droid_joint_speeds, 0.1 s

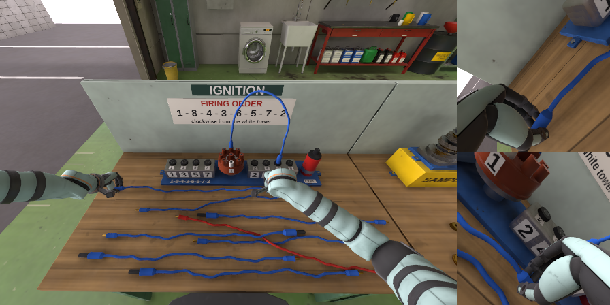R joints 36 33 -41 104 42 -98 83, 512 -152 40, 2 -7 -100, 100 -4 2, 10, tips 13 27 104, 17 49 105, 4 49 105. L joints 82 79 -121 94 27 -24 103, 511 442 35, 3 7 -100, -100 -5 -3, 10, tips 13 -30 104, 17 -53 105, 3 -52 105. Torso joints 261. Base. Head 0 38. Camera 136 2 610, 71 0 -70, 0 -100 0

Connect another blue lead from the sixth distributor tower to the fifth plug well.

[-0.25, 0.15, 0.52, 0.49, 0.36, 0.22, 0.28, 1.00, 0.001, -0.019, 0.000, 0.000, 0.011, -0.001, 0.000, 0.000, 0.000, -0.20, 0.51, 0.46, 0.30, -0.10, 0.49, 0.26, 1.00, 0.000, 0.000, 0.000, 0.000, 0.000, 0.000, 0.000, 0.000, 0.000, 0.000, 0.000, 0.000, 0.00, 0.00, 0.00]
